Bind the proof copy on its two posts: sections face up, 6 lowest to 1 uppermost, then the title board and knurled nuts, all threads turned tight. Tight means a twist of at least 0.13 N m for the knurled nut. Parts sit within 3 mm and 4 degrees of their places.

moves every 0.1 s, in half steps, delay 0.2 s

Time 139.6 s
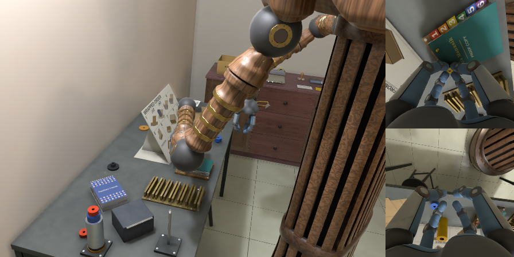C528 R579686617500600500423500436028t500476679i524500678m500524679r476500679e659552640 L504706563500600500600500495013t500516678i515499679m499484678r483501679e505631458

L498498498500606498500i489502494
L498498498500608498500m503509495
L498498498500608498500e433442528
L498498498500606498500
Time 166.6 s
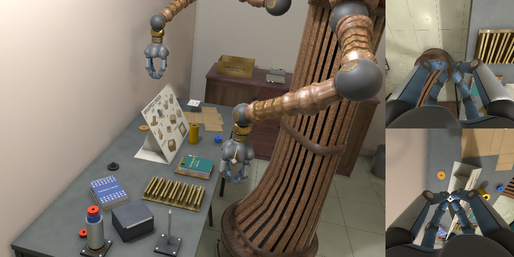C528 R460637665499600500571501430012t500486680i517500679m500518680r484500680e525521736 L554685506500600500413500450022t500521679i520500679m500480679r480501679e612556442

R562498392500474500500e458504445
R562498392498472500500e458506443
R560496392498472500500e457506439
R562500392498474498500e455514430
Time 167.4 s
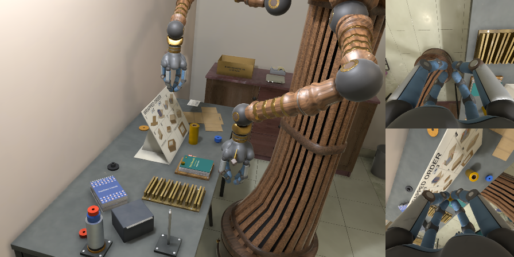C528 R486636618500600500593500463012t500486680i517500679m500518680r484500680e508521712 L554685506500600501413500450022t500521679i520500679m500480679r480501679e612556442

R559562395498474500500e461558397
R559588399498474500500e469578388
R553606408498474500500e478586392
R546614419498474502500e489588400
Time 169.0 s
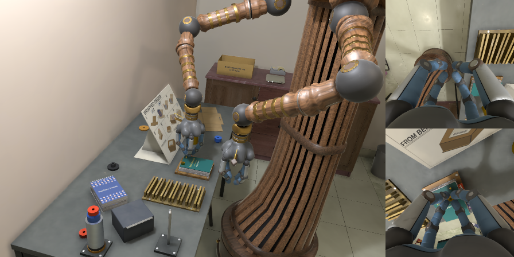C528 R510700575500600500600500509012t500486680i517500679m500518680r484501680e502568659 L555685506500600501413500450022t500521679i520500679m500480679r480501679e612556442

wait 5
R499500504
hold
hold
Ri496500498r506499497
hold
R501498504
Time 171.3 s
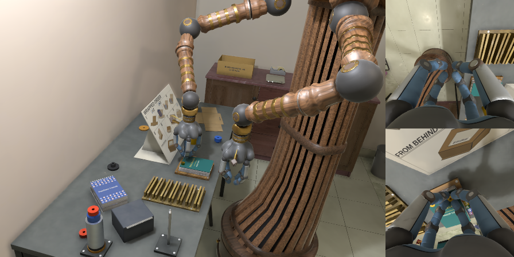C528 R507705577500600500600500509012t500486680i517500679m500518680r484500680e502570660 L554685506500600501413500450022t500521679i520500679m500480679r480501679e612556442

R501502504
hold
R502500502m500493496r506501497
hold
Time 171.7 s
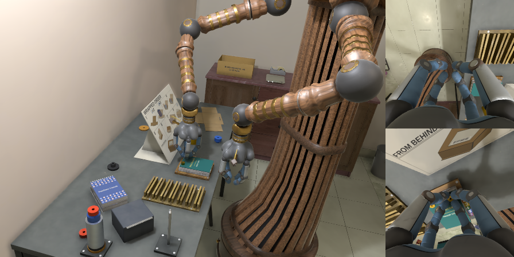C528 R507705577500600500600500509012t500486680i516500679m500518680r484500680e503571660 L555685506500600501413500450022t500521679i520500679m500480679r480501679e612556442

hold
R502500502500524500500
R501500504500550500500
R501500504500576500500e513532519
R501500504500594500500
R502500502500602500500
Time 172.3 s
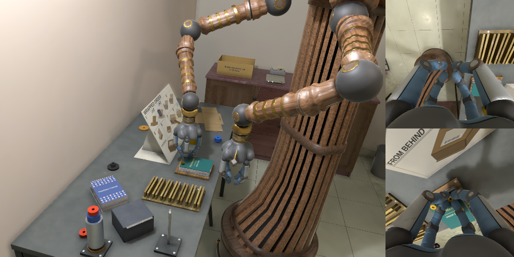C528 R507706577500600500600500491012t500486680i516500679m500518679r484501680e503573662 L554685506500600501413500450022t500521679i520500679m500480679r480501679e612556442

R502500502500606502500e524544525
R502500502500606502500
R502500502498606500500
R502500502498604500500e533552521
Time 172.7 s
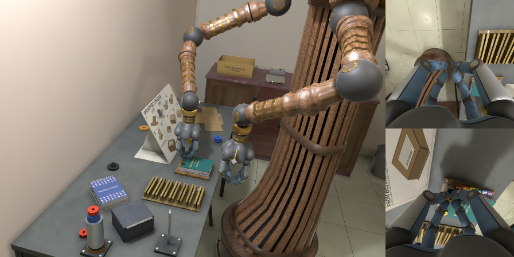C528 R507706578500600500567500426012t500486680i517500679m500518679r484501679e508582668 L554685506500600501413500450022t500521679i520500679m500480679r480501679e612556441

R502500502500604502500
R502500502500606502500e538552514
R502500500500608500500
R502500500500610500500e545558509
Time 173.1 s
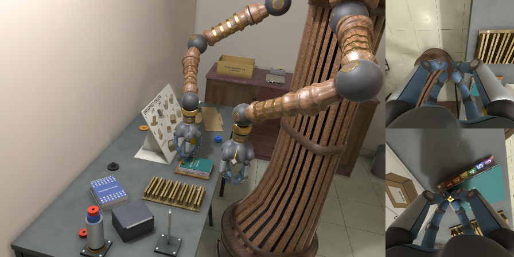C528 R507706578500600500495500400012t500486680i517500679m501518679r485501679e515593673 L555685506500600501413500450022t500521679i520500679m500480679r480501679e612556442

R502500500500610502500i495502497m498494497r506499497
R502500500500610502500e552556504
R500500500498610502500
R500500502498610502500e558554497
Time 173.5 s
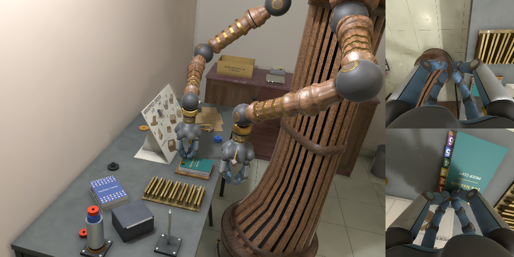C528 R507706578500600501423500436012t500486680i517500679m500518679r485500679e525606676 L555685506500600501413500450022t500521679i520500679m500480679r480501679e612556442

R500500502500610502500
R500500502500610502500e560552483
R500500502500610502500i496500499m500494498r506501497
R500500502500594502500e551540479
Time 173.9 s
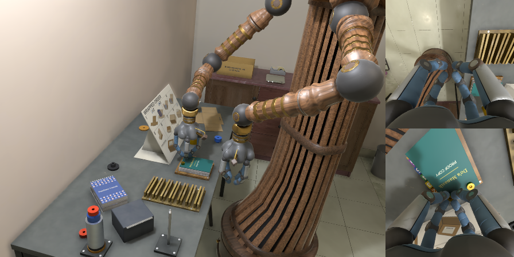C528 R508706577500600500401500514012t500486680i516501678m500517679r485500679e538618676 L555685506500600501413500450022t500521679i520500679m500480679r480501679e612556442

R500500502500572502500
R499500504502544502500
R499500504502518500500
hold
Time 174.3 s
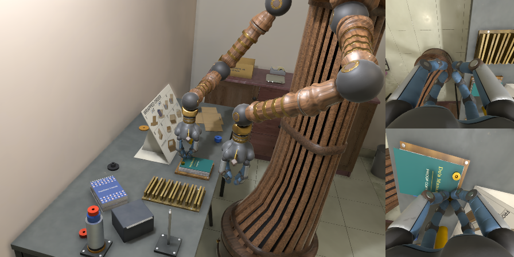C528 R507706577500600499434501575012t500486680i516500679m500517679r485500679e550627673 L555685506500600501413500450022t500521679i520500679m500480679r480501679e612556442

hold
R501500504500496502500t500503498i497501498m500496498r504500498
R501498504500492502500t500501499i499500499m500499499r501500499
R499498504500474500500t500499500i501500500m500501500r499500500
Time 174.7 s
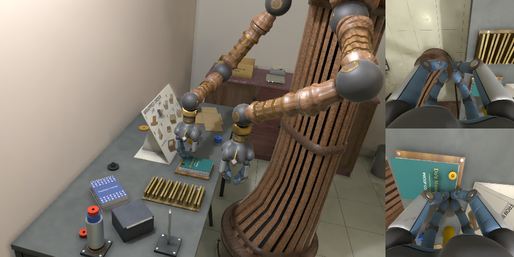C528 R507706577500600500440500580012t500485680i516500679m500517679r485500679e551628672 L554685506500600501413500450022t500521679i520500679m500480679r480501679e612556442

R500498502500452500500t500499500i501500500m500502500r498500500e464474509
R502498502500426500500t500499500i502500500m500502500r498501500
R502498502500404500500t500498500i503500500m500503500r497501500e436454514
R502498502500394500500t500493499i506500500m500505500r495501500
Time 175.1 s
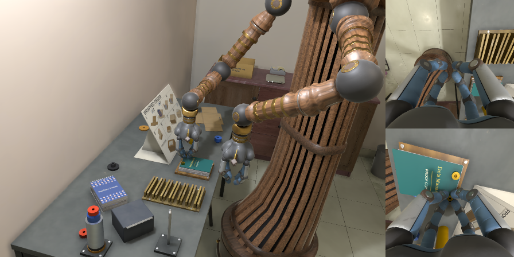C528 R507705577500600500427500568015t500484680i518500679m500518679r483499680e548626673 L554685506500600501413500450022t500521679i520500679m500480679r480501679e612556442

R502498502500392500500t500494499i504500500m500503500r496500500e431444507
R502498502500392498500t500497499i501500500m500501500r498500500
R502498502500392498500t500501500e439442498
R502498502500392498500
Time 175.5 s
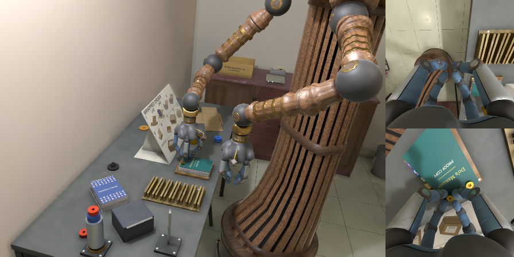C528 R507706577499600500400499500025t500478679i522500679m500522679r479500679e535616676 L554685506500600501413500450022t500521679i520500679m500480679r480501679e612556442

R502496502500394498500t500501500e445442491
R501498504500396498500
R502498502500396500500e454444485
R500498502500394500500
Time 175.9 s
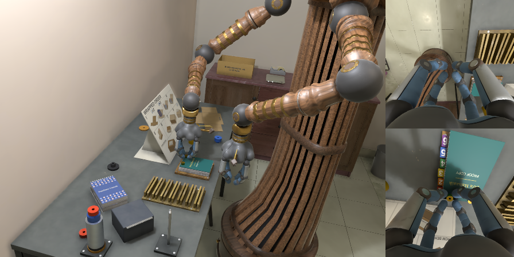C528 R507706577499600500431500428024t500479679i522500679m500522679r478500679e523603676 L554685506500600501413500450022t500521679i520500679m500480679r480501679e612556442

R500498502500394498500
R502498502500396498500e462446474
R502498502500396500500
R502498502500394500500
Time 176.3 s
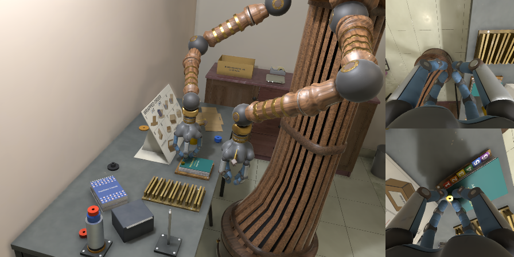C528 R507706577499600500504500400023t500479679i521500679m500522679r478500679e514592672 L554685506500600501413500450022t500521679i520500679m500480679r480501679e612556442

R502498502500394500500e473452470
R502496502500396500500
R500498502500396500500
R502498502500398498500e480458466
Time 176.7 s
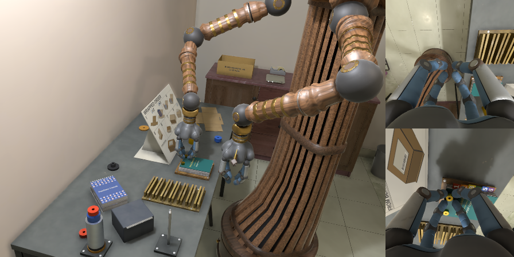C528 R507706577499600500574500433023t500479679i521500679m500522679r478500679e507581667 L554685506500600501413500450022t500521679i520500679m500480679r480501679e612556442

R501498504502400500500
R502498502500400500500
R502498502500400500500
R500498502500422500500
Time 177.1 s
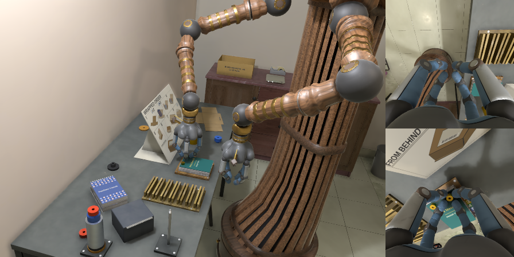C528 R507705577499600500600501504023t500479679i521500679m500522679r478500679e503571660 L554685506500600501413500450022t500521679i520500679m500480679r480501679e612556442

R504502503500450500500t500502499i499500500m500498499r503500499e503506496
R502502502500474500500t500506499i495500500m500494499r506500499e507520507
R501500504500490500500t500505500m500495500
Rt500504500i495500500m500495500r505500500
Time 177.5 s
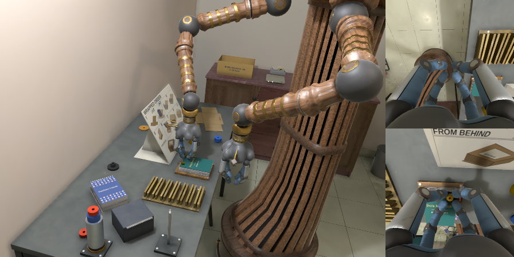C528 R507706577499600500581501558023t500479679i521500679m500522679r479500679e501567657 L554685506500600501413500450022t500521679i520500679m500480679r480501679e612556442

R502500502500504500500t500499500i495500500m500495500r500501500
R502500502500520500500t500502499i498500499m500498499r502500499
R502500502500540500500t500505497i494500496m500494496r507500496
R502500502498566500500t500508496i490501494m500490494r512500494
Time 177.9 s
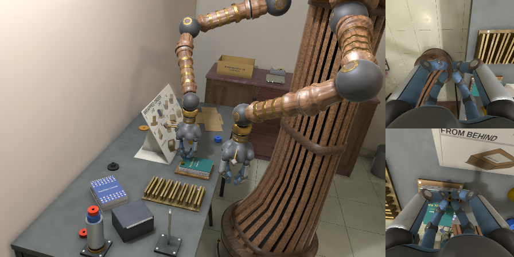C528 R507706577500600500579500561015t500483679i517500680m500517680r483500680e502569658 L554685506500600501413500450022t500521679i520500679m500480679r480501679e612556442

R502500502498588500500t500509495i488501493m500488493r513500493e514536523
R502500502500600500500t500508496i489500494
R502498502500604500500r511500494
R502498502500606500500i489499494
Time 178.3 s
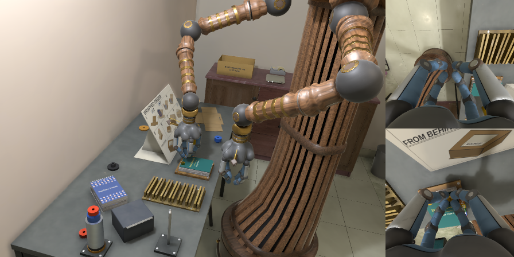C528 R507706577500600499598500519012t500484678i516500679m500516678r484500679e504574662 L554685506500600501413500450022t500521679i520500679m500480679r480501679e612556442

R502500502500606500500e526546521
R502500502500604502500
R502498502500604502500
R502498502500606500500e533552519
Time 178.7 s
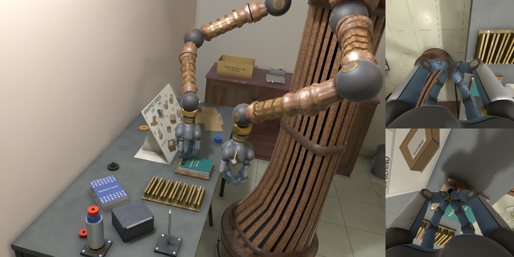C528 R507706577500600500582500443011t500485678i516500678m499516678r484500679e509584669 L554685506500600501413500450022t500521679i520500679m500480679r480501679e612556442

R502500502500606500500
R502500502500604502500e538552514
R502498502500604502500
R502500502498606500500e545552509
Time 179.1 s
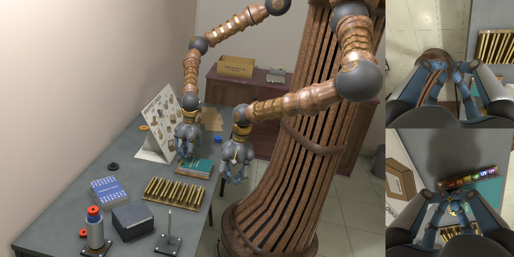C528 R507706577500600500517500401011t500485678i516500678m500516678r484500678e516595673 L554685506500600501413500450022t500521679i520500679m500480679r480501679e612556442

R502500502498606500500
R502498502500604502500
R502500502500604502500e552552496
R502500502500604500500
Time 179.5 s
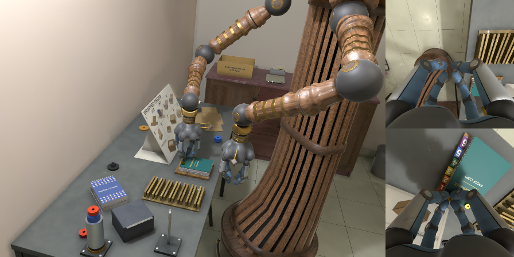C528 R507706577500600500441500419011t500485678i516500678m500516678r484500678e526607676 L554685506500600501413500450022t500521679i520500679m500480679r480501679e612556442

R502498502500606500500e555550488
R502498502500606502500i489498494m501489494r511501494
R502498500500604502500e559546481
R502500502500604502500
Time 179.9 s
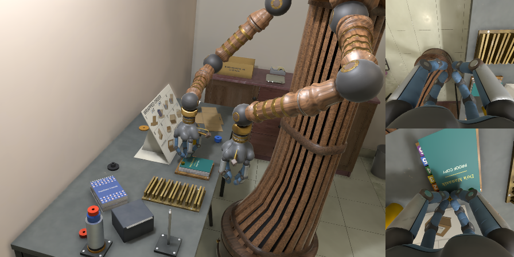C528 R507706577501600500401501485011t500485678i516500678m500516678r484500678e539619676 L555685506500600501413500450022t500521679i520500679m500480679r480501679e612556442

R502500502500604502500e556538472
R502498500500606502500
R502498502500604502500e551530469
R502500502500590502500
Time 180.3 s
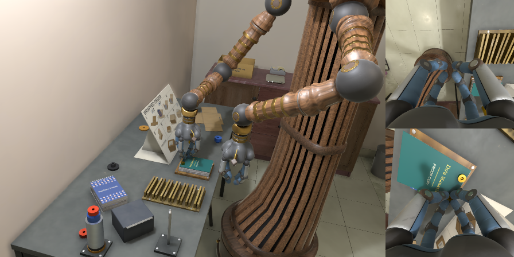C528 R507706577500600500420500560011t500484678i516499678m500516678r484500678e553628672 L555685506500600501413500450022t500521679i520500679m500480679r480501679e612556442

R502500502500568500500
R502498502500540500500
R502498502502516502500
Rt500507497i490500495m500490495
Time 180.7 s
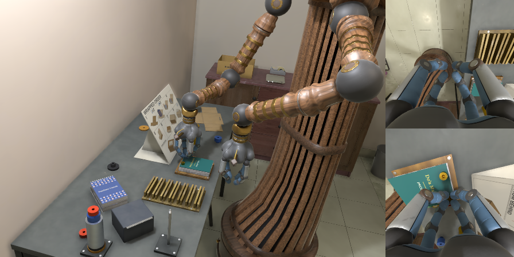C528 R507706577500600500475501597011t500484678i516499678m500516678r484500678e563634666 L555685506500600501413500450022t500521679i520500679m500480679r480501679e612556442

Rt500505498i493500496m500493497r507500496
Rm500494497
R502500502498498500500t500502498i497500498m500497498r503500498
R502498502498496500500t500500499i500499500m500500499r500501500
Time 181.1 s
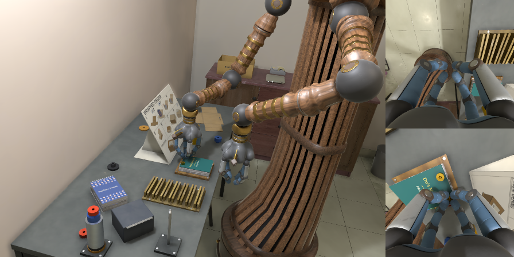C528 R507706577500600500482500598012t500484679i516499678m500516679r484500678e564635665 L554685506500600501413500450022t500521679i520500679m500480679r480501679e612556442

R502498502500482500500t500499500i501500500m500501500r499500500e478490506
R502498502500462500500t500498500i501500500m500501500r499500500
R502498502500436500500t500498500i502499500m500502500r498500500
R502498502500412500500t500497500i503499500m500503500r497500500e447472522
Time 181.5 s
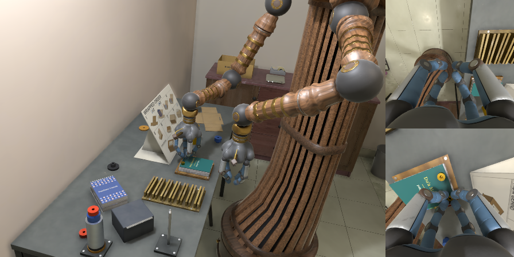C528 R507706577500600500476500597014t500483679i517500679m500517679r483500679e563634666 L555685506500600501413500450022t500521679i520500679m500480679r480501679e612556442

R502498500500400500500m500502500
R502498502500398500500e432460525
R502500502500396498500t500499500i501501500m500501500r499500500
R499498504500396498500r499500500e433454517
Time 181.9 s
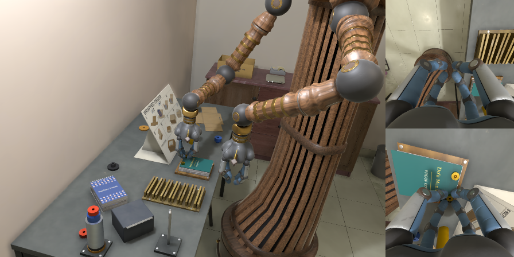C528 R507706577499600500425499566020t500480679i520499679m500520679r480500679e554629671 L555685506500600501413500450022t500521679i520500679m500480679r480501679e612556442

R501498504500398498500
R502498502500398498500e435448510
R502498500498398498500
R500496502498398500500e440446503
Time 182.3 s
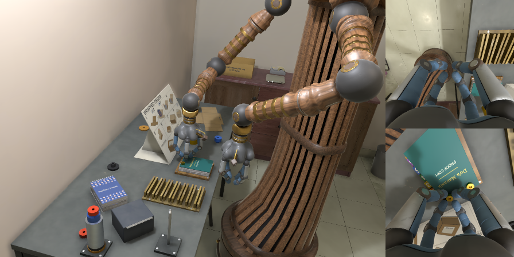C528 R507706577499600501400499494022t500479679i521500679m500521679r479500679e540620675 L554685506500600501413500450022t500521679i520500679m500480679r480501679e612556442

R502498502500396500500
R502498502500396498500
R502498502500398498500i501500500e449446488
R500498502500398500500
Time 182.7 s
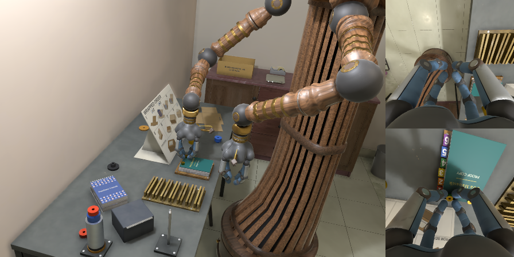C528 R507706577499600500434499425022t500479679i521500679m500521679r479500679e528608676 L554685506500600501413500450022t500521679i520500679m500480679r480501679e612556442

R500498502500398500500
R502498502500398498500e457446479
R502498502500396498500
R502498502500396500500
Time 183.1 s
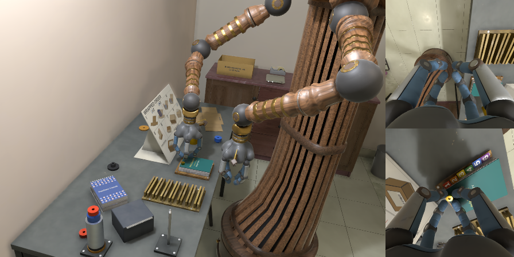C528 R507706577499600500505500400022t500479679i521500679m500521679r479500679e518597674 L554685506500600501413500450022t500521679i520500679m500480679r480501679e612556442

R502498502500398500500e469450473
R502498502500398500500
R500496502500398500500
R502498502500398498500e476454467
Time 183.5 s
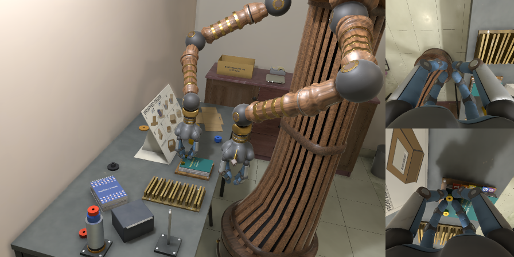C528 R507706577499600500574500433022t500479679i522500679m500521679r479500679e510586669 L554685506500600501413500450022t500521679i520500679m500480679r480501679e612556441

R502498502502396500500
R502498502500398500500t500501500i499500500m500499500r501500500
R502498502500416500500t500505500i495500500m500495500r505500500
R501500504500444500500
